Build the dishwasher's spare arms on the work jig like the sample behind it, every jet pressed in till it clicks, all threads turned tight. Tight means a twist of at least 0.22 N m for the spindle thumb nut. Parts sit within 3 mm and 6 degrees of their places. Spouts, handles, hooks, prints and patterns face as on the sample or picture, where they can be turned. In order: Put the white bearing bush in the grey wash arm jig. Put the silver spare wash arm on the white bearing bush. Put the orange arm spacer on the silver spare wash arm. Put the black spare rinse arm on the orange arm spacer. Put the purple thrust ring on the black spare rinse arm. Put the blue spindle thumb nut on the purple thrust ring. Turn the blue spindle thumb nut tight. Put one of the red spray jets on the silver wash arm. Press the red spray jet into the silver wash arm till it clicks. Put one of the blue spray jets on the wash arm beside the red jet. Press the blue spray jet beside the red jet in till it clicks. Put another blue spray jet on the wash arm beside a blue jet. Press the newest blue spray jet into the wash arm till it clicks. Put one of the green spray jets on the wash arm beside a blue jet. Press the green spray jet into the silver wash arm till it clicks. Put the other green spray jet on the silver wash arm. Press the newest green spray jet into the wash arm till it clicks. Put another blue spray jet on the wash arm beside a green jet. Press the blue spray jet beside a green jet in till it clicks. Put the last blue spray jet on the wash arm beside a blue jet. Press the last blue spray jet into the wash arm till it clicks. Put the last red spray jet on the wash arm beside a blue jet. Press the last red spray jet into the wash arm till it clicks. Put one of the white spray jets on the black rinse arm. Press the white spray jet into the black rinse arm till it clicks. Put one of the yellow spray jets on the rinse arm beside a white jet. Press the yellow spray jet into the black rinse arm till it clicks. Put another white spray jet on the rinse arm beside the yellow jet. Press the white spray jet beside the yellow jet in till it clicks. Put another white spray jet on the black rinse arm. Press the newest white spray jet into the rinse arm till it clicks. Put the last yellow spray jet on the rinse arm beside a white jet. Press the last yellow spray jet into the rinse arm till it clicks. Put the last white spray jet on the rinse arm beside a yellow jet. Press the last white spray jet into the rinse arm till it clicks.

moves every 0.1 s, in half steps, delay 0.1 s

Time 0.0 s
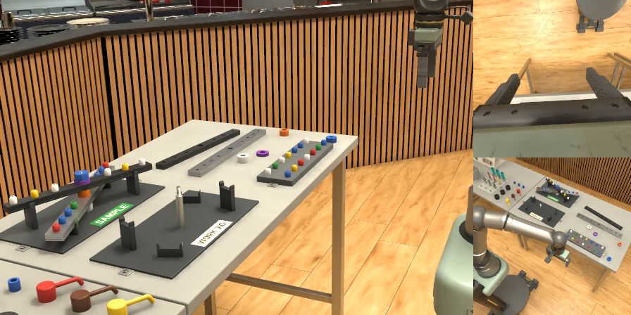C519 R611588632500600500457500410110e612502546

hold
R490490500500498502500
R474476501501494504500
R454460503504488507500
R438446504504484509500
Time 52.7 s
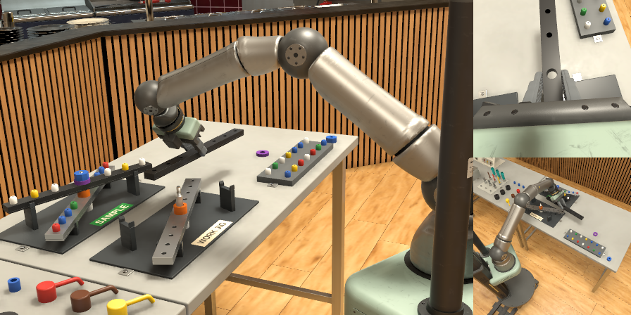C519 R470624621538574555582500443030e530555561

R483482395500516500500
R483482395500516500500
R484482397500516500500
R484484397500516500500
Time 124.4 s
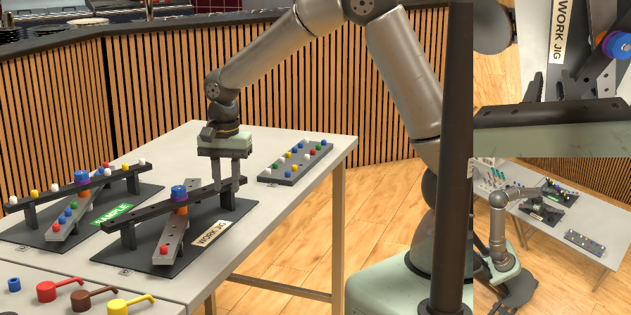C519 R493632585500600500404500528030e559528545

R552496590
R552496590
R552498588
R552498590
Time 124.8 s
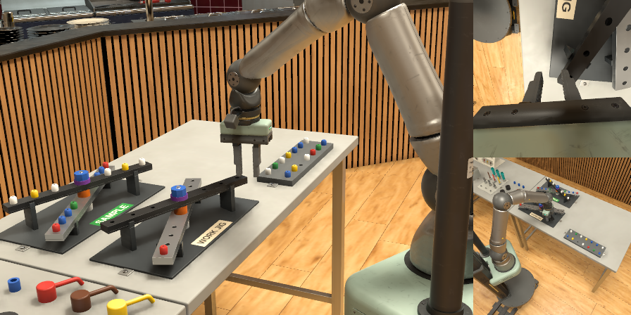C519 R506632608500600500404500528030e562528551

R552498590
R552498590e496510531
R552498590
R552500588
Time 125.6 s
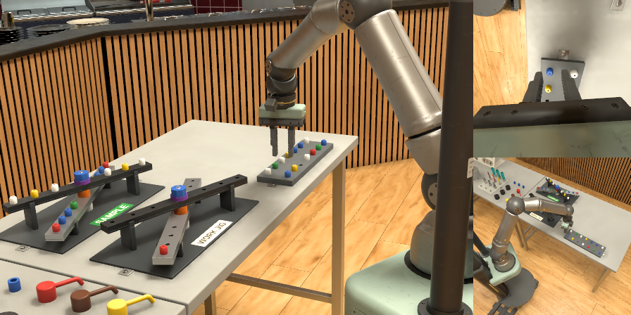C519 R527639643500600500404500528030e560536570

R507546513
R502528502
hold
hold
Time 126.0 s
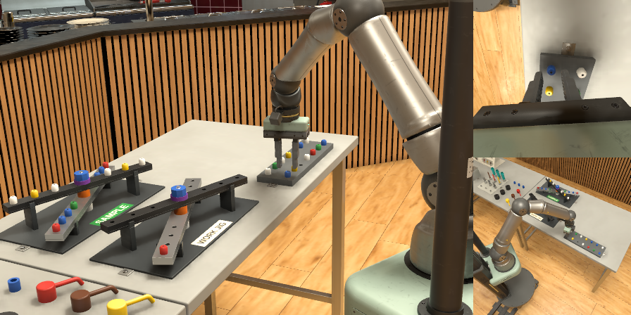C519 R527644643500600500404500528030e559538573

hold
hold
R500510500
R502520500
R502522500
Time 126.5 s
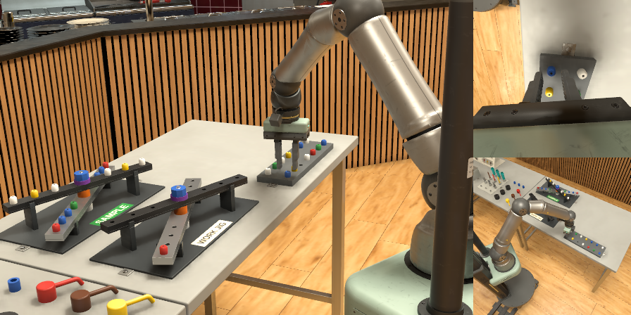C519 R528646643500600500404500528030e558539573

R502518498
R500514498
R500510500
hold
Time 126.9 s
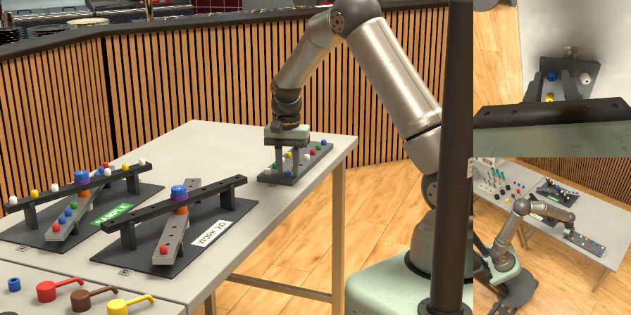C519 R528649643500600500404500528030e558540574

R500502500
R500502500500500500470
hold
hold
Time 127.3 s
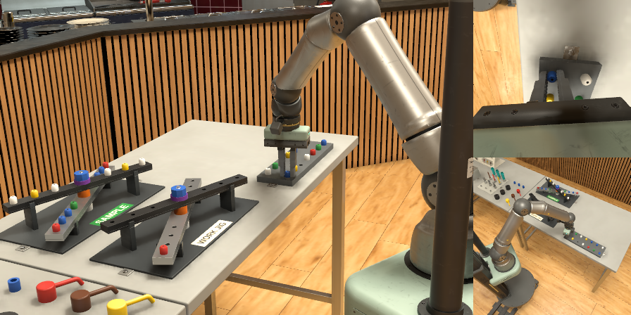C519 R528649643500600500404500528015e558540575

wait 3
R500486500
R500468500
R500446500
R497432496
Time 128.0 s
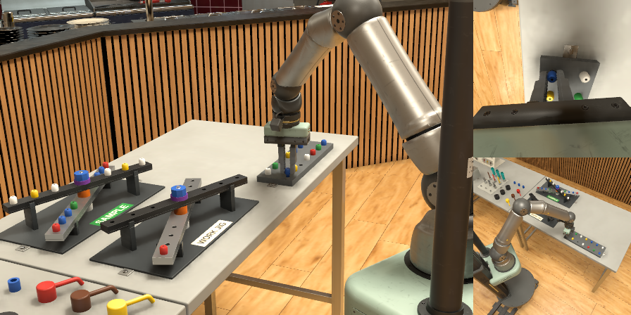C519 R528644643500600500404500528015e560537572

R485426476
R471428455
R456452433
R447482419
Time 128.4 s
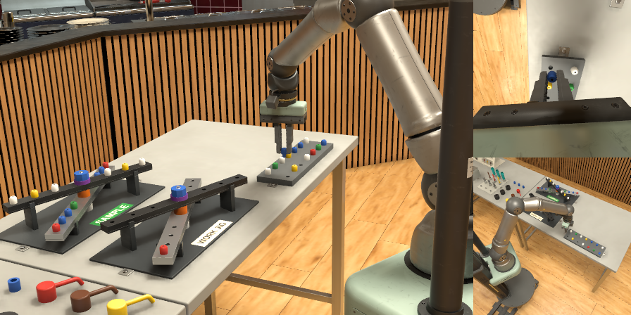C519 R523629636500600501404500528015e563531563

R444498411
R441502410
R441504410
R444504411
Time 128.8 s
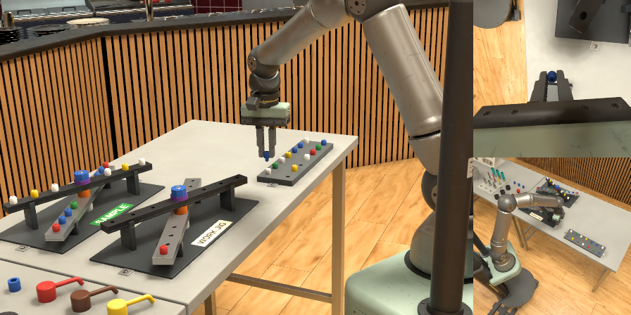C519 R510628616500600500404500528015e562529554

R444502411
R441502410
R441502410
R442502412
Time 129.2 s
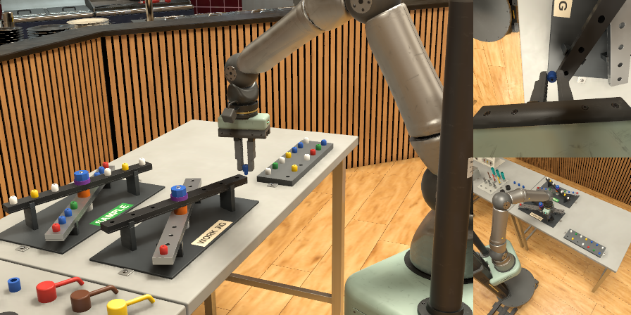C519 R496629594500600500404500528015e560528547

R442502412
R444504411
R444504411
R442502412
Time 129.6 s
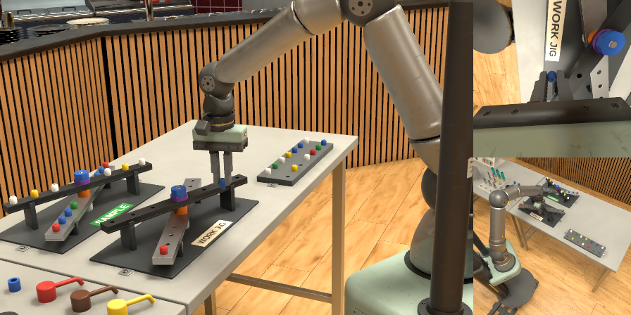C519 R484629576500600500404500528015e556529541

R441502410
R443502409
R444504411
R444506413
